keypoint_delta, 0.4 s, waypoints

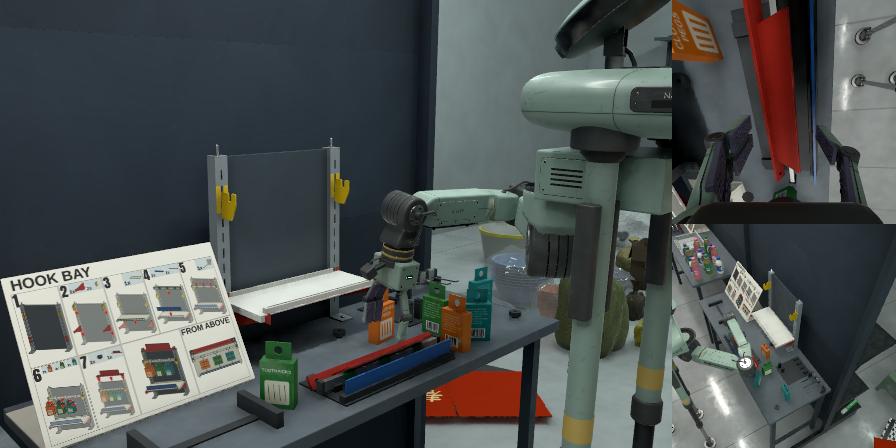R 106 470 1315, -12 99 9, 60 14 -79, 80. Base. Camera 575, 0 19 98, 100 0 0

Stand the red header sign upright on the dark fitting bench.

R511510500493497503509502517 B500500500
